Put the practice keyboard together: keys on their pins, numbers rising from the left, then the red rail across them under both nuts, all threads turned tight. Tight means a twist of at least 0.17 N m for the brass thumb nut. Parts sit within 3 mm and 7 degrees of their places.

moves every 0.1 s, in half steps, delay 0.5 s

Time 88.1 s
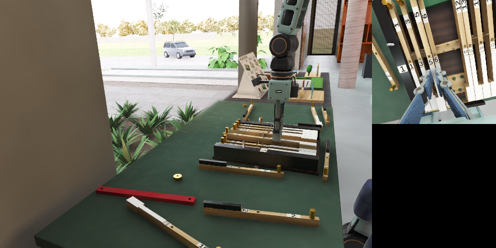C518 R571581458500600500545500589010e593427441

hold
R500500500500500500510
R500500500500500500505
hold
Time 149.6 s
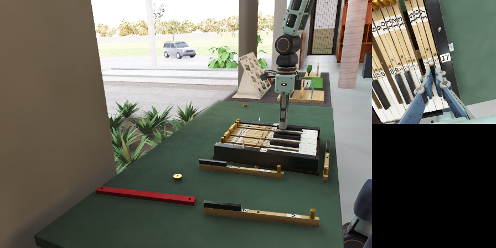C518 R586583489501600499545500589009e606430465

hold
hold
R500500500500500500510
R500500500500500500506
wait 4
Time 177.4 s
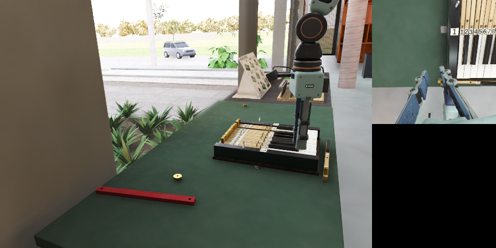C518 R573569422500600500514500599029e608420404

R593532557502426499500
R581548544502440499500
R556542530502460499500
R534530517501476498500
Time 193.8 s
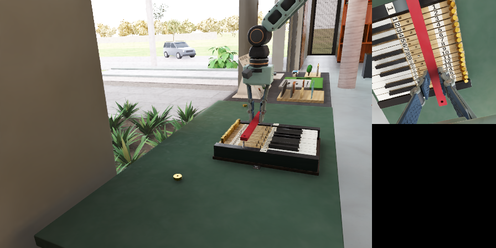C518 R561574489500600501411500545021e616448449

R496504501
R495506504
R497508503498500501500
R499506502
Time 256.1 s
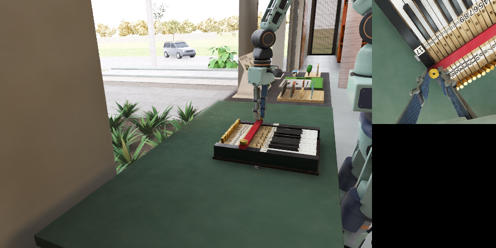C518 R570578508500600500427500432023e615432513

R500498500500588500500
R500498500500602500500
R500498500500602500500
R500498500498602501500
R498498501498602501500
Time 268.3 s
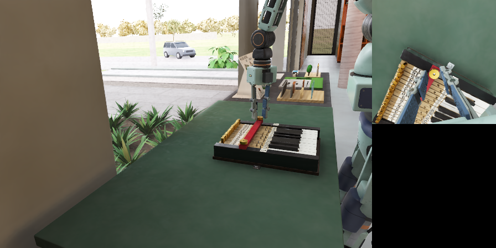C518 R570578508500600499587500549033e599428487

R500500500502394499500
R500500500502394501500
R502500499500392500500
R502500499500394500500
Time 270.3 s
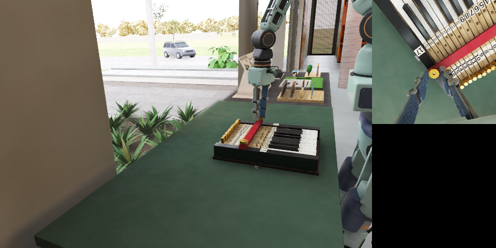C518 R570578508500600500427500432033e614432513

hold
hold
hold
R500500500500544500500
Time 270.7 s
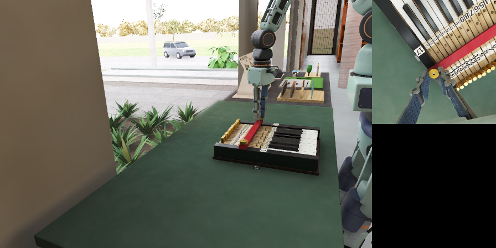C518 R570578508500600500427500432023e614432513

R500500500500588500500
R500500500498602501500
R500500500499602502500
R498500501501604502500
R498500501500604500500
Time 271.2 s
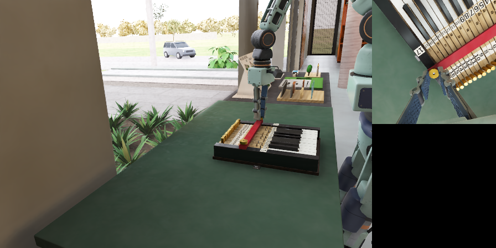C518 R570578508500600500419500442023e613432512

R498500501500602500500
R498500501501604502500
R498500501501602502500
R498500501501602502500
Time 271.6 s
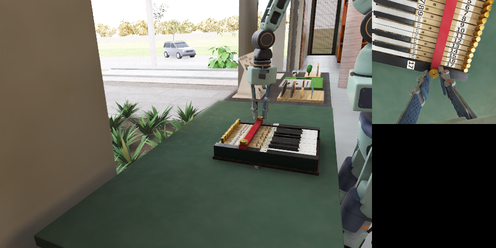C518 R570578508500600500400500507023e611430507

R496500501501602502500
R496500501501604502500
R497500503501602502500
R497500503501602502500
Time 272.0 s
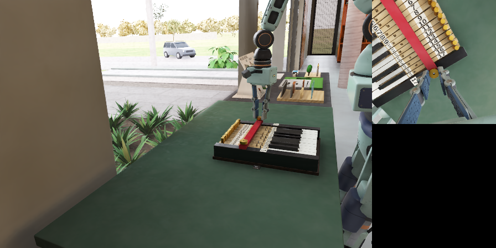C518 R570578508500600500434500576023e607429500

R497500503501604502500
R497500503501604502500
R497500503501602502500
R497500503501600502500
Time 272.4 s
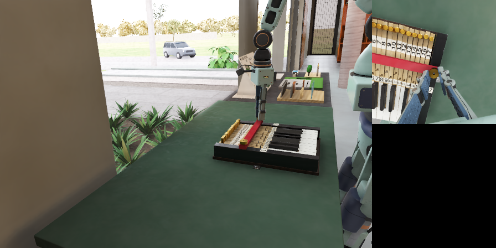C518 R570578508501600500516500599023e602428492

R499498504501602502500
R499498504501604502500
R499498504501604502500
R499500504502602501500
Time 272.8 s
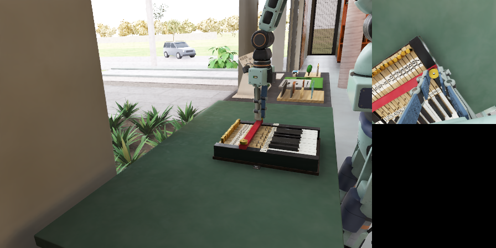C518 R570578508501600500575499566023e599428487

R499500504502604501500
R499500504502598501500
R500500500500468500500
hold
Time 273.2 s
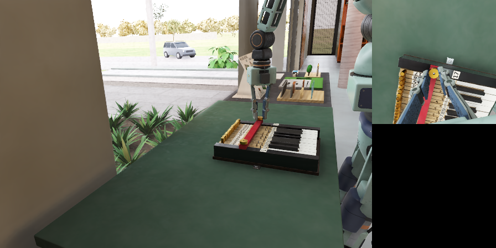C518 R570578508501600500600499493023e596429481

hold
hold
hold
R500500500500506500500
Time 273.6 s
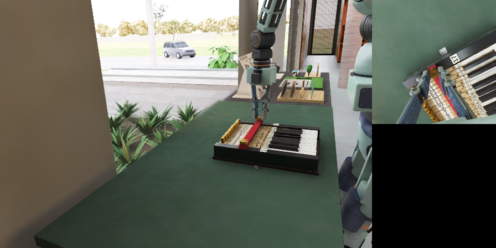C518 R570578508501600500577499436023e592430474

R500500500500514500500
R500500500500518500500
R500500500500518500500
R500500500500514500500
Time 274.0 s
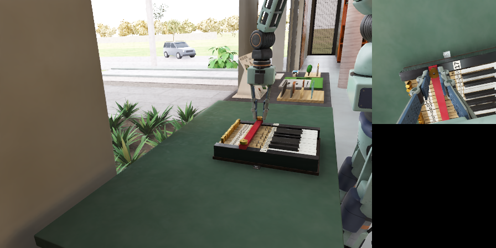C518 R570578508501600500591499459023e594430477

hold
hold
R500500500500502500512
hold
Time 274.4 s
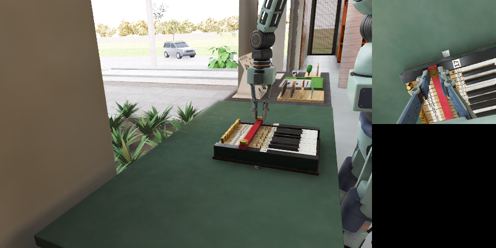C518 R570578508501600500587499451023e593430476

hold
hold
R500498500500500500525
R500484500
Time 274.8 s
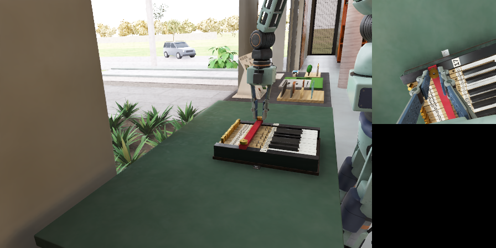C518 R570578508501600500585499448023e593430476

R502466499
R501442498
R500422500
R500412500
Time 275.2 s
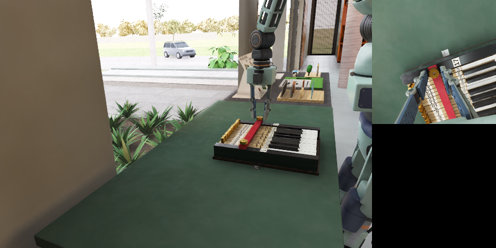C518 R570578508501600500585499447041e593430476

R500416500
R500434500
R500456500
R498480501
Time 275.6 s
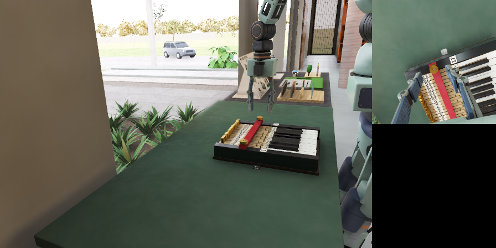C518 R570569508501600500585499447060e598426472

R500494500
hold
hold
hold
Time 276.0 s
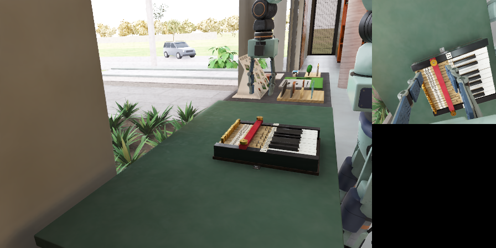C518 R570552508500600500585500447060e612418467

hold
hold
hold
hold
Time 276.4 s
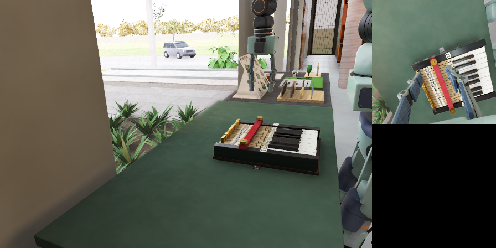C518 R570551508501600500585499447060e614417466

hold
hold
hold
hold
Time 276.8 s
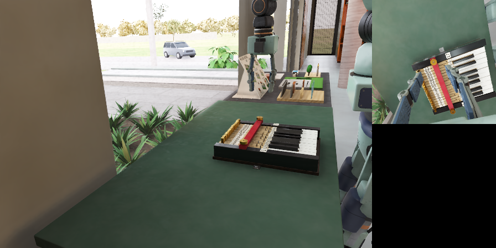C518 R570551508501600500585499447060e614417466

hold
hold
hold
hold
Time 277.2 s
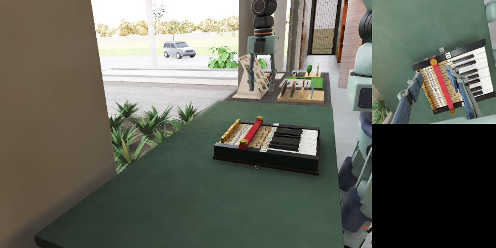C518 R570551508501600500585499447060e614417466

done
